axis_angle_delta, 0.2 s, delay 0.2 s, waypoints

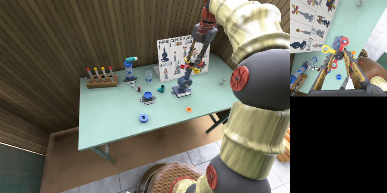R 657 70 279, 0 1 -100, -58 -81 0, 38. Base. Camera 49 208 714, 57 13 -81, 22 -98 0

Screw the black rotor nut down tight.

position: 0.0 0.0 0.0; rotation: 0.00 -0.01 1.00 24.4; gripper: 1.8
base: 0.0 0.0 0.0
